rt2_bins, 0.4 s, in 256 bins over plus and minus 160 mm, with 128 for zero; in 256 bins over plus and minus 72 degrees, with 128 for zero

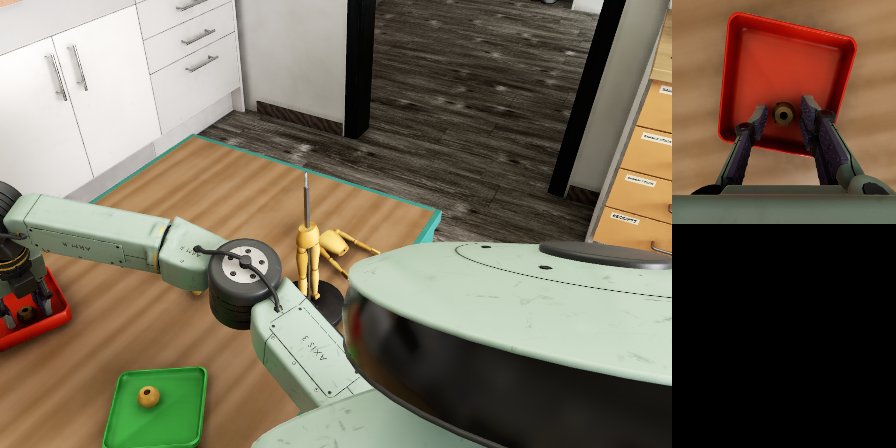R 793 464 29, 23 13 -96, 49 -87 0, 42. Base. Camera 2 191 741, 74 -26 -62, -32 -95 1

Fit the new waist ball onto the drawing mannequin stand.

0 123 123 161 128 128 128 149 128 128 128
